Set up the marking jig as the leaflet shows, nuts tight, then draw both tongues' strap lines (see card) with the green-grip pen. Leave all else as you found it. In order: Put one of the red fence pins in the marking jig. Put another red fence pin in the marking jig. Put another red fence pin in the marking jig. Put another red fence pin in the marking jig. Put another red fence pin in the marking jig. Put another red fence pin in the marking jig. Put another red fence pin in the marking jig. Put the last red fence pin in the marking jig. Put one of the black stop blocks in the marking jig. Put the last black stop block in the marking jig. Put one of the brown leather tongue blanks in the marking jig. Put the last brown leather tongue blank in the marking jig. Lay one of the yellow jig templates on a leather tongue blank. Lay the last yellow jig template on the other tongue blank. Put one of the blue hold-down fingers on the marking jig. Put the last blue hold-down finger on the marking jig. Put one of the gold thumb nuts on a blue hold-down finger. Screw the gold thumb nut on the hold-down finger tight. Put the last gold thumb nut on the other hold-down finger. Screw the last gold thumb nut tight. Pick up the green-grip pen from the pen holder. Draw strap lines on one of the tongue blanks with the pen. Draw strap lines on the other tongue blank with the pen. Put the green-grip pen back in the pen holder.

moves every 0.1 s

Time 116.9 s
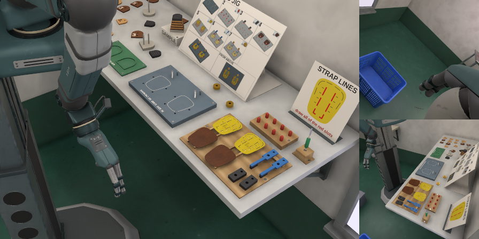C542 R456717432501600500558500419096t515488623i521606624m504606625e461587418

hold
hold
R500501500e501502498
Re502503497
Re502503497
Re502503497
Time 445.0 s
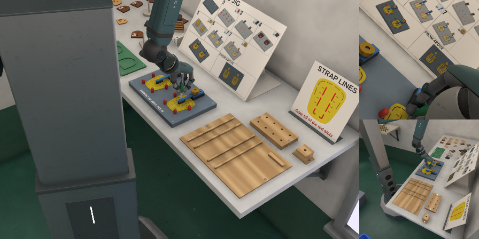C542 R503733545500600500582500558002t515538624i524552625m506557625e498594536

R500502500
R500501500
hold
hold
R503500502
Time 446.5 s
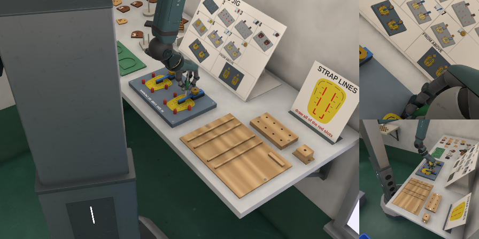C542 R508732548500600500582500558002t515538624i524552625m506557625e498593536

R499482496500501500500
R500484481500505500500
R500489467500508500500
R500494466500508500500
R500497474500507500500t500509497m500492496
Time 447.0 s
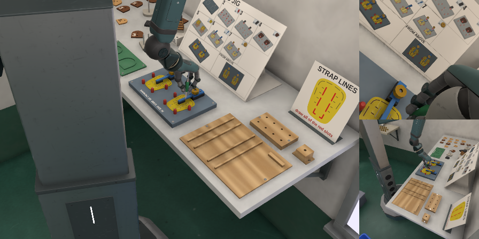C542 R508726536500600500587500549002t515538624i524552625m506557625e502587529

R500499486i500497499
hold
Rt499508498i500498500m500493497
Rt499507498i499499500m500494497
hold
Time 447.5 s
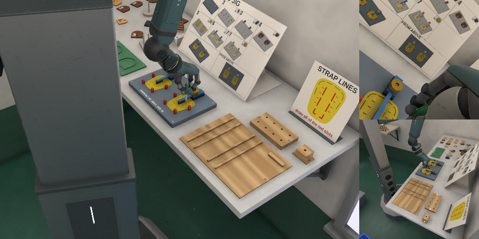C542 R508726534500600500588500547002t515538624i524552625m506557625e503587527

hold
R491502501500498500500
R483504502500497500500
R480507502500496500500
R483510502500497500500
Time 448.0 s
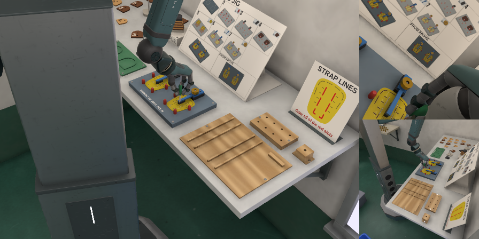C542 R502727534500600500586500550002t515538624i524552626m506557625e502590530

R490514502
R497514501
R500509500
R499503500
hold
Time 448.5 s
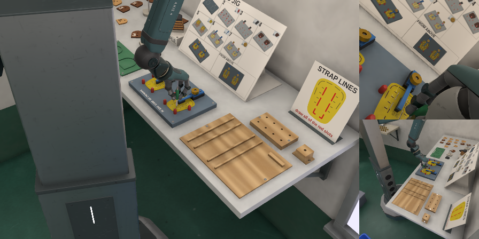C542 R499733534500600500586500552002t515538624i524552625m506557625e502596531

hold
R500500501500499500500
R499501501
R499502500
R500503500
hold
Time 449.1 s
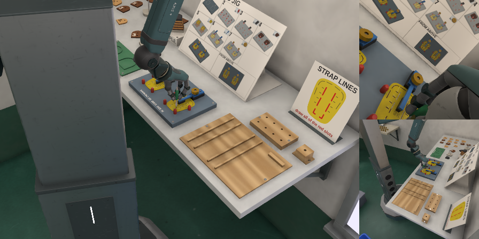C542 R499733535500600500585500552002t515538624i524552625m506557625e501597531

hold
Rt500508497
Rt500507498
hold
R498501498
R496501497
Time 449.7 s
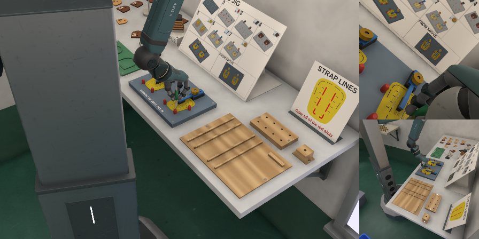C542 R499733534500600500585500552002t515537624i524552625m506557624e501597531

R495501497500500500500
R495501497t501509497i500498499
R495501497t501511497m500494498
R495501496m500493497
Ri499498499
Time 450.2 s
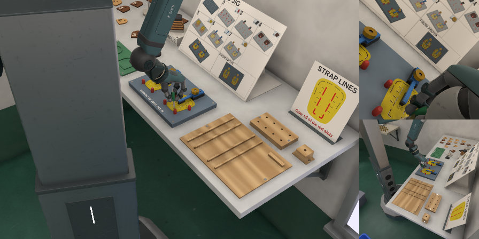C542 R496733532500600500585500552002t515538624i524552625m507557624e502599531

R498501499m499493497
R498500501t500511496
R498500503500499500500
R499501505500498500500
R499501506500498500500t499506498i499498500m500495498
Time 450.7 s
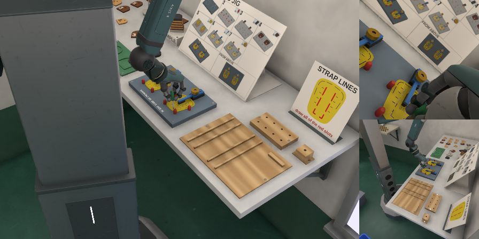C542 R496734534500600500584500554001t516538624i524553625m506556624e501599532

R499500506500498500500t499507498
R499500505t499508497i499497499m500494498
R499500504500499500500t499508498m500495498
Rt499507498i500498499
R501499500
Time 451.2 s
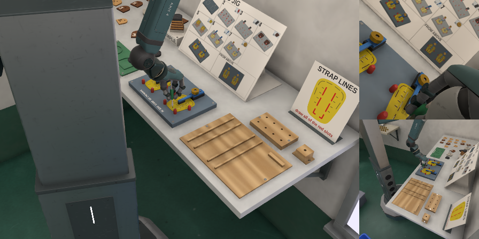C542 R495733535500600500583500555002t515538624i524553625m506556624e500598534

R503498498500501500500
R509498501500502500500
R514499505
R518499508500501500500
R519498509
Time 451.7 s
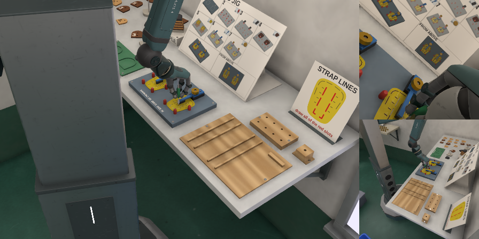C542 R502733538500600500584500553002t515538624i524552625m506556624e501596532

R517499508500501500500
R514500506
R508500504
hold
R500500500
hold
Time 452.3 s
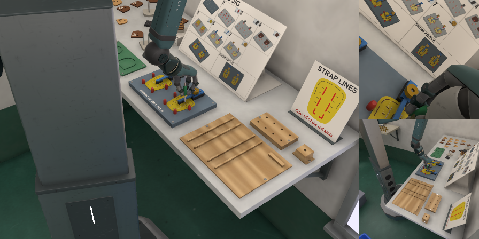C542 R507733540500600500585500553002t515538624i524552625m506556624e501594532

hold
R499500499
R498501498
R498502499
R499503500
R500502500
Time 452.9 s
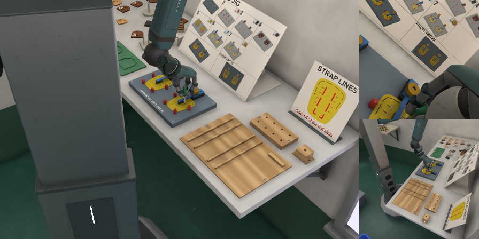C542 R506733539500600500585500553002t515538624i524552625m506556624e501595532

hold
Rt499509497m500495498
hold
hold
R498501498t499507497
R497501497
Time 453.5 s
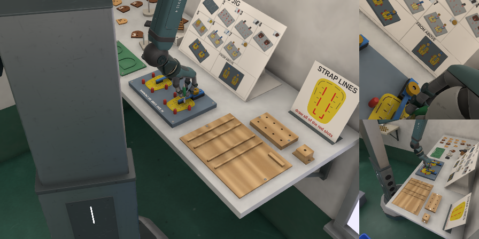C542 R506733539500600500585500553002t515538624i524552625m506557625e501595532

R497501498
Rt499509497i499498499
R501500502
R505500504
R507500505t499508498
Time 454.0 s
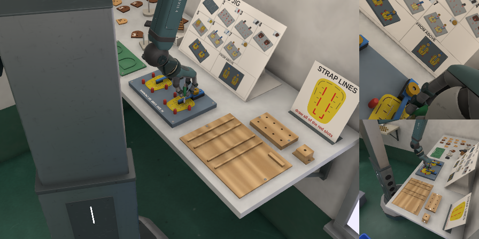C542 R506733540500600500585500553002t515538624i524552625m506557625e501595532

R507500505
R507500505t499507498m500495498
R508501505
R508501505
R507500505
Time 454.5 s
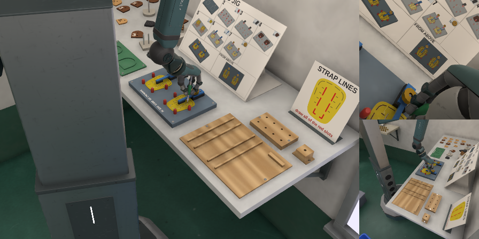C542 R510733542500600500585500553002t515538624i524552625m506557625e501594532

R505500504t500509497m500494497
Rt499508498
R499499500t499507498i499498500m500495498
R497497498
R497489498
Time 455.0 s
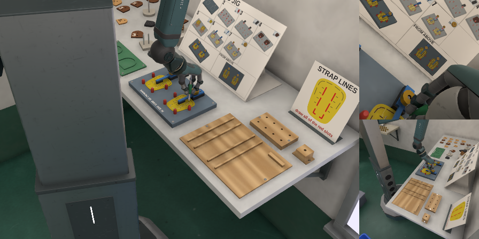C542 R510732542500600500585500553002t515538624i524553626m506557625e501593532

R495481498500499500500
R479485496500498500500
R464494493500496500500
R464502493500496500500t500508497i499497499m500494497
R473507495500497500500t500509497m500493497
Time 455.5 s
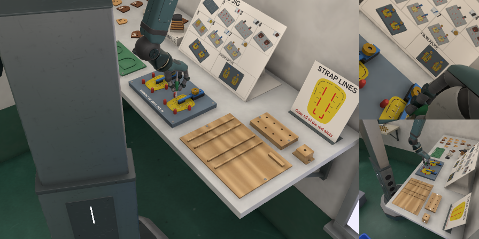C542 R498728540500600500582500557002t515538624i524553626m506557625e499591535

R485512497t500508497m500494497
R495515499500499501500t500507498i500498499
R499510501
hold
hold
R501500500500500500500
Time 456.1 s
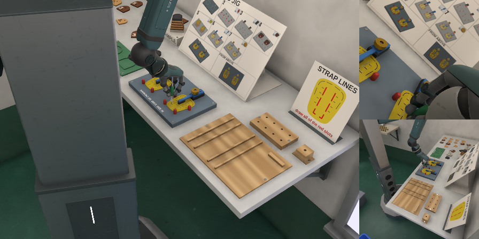C542 R495733539500600500581500558002t515538624i524552625m506557625e498597537

hold
R501500500
R502500500
hold
hold
